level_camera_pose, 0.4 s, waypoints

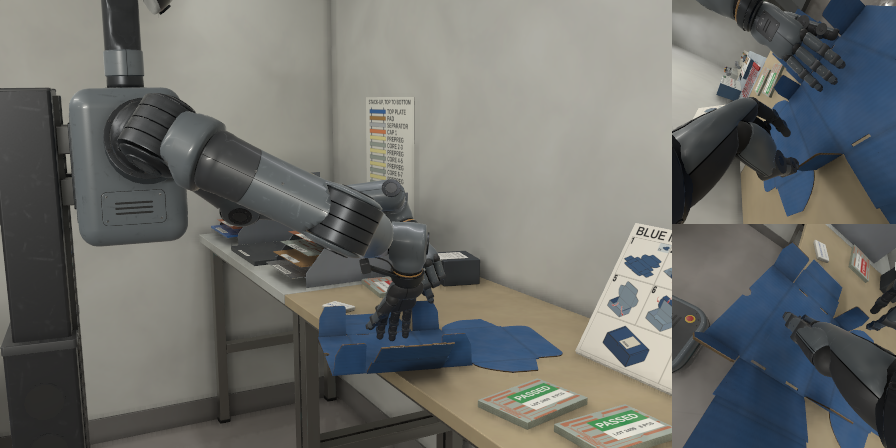R 114 494 1358, 5 94 -33, -12 34 93, 28, tips 58 103 74, 33 142 96, 6 153 101, -22 144 97. L 203 446 1570, 34 94 5, -25 3 97, 21, tips 17 -21 124, 26 -72 125, 6 -44 75, -13 -40 66. Base. Camera 1344, 0 18 98, 100 2 0
R528624589505594467488534593028t500500500i500500500m500500500r500500500 L551611642534594505475503597021t500500500i500500500m500500500r500500500 B500500500

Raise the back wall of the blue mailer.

R525629595501594466495534594029t499501500i500501500r500499501 L552619646535594502484504599008t500491500i500509500
